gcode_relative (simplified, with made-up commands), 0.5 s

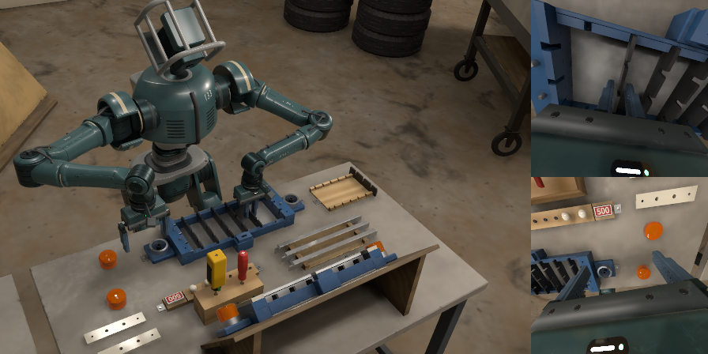R 401 -316 202, 0 1 -100, 0 -100 -1, 110. L 326 101 38, 0 0 -100, -10 -99 0, 20. Base. Camera 1432 -777 1296, -60 51 -61, 60 80 7

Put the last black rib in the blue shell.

T2 G91 G1 X7.8 Y51.1 Z49.4
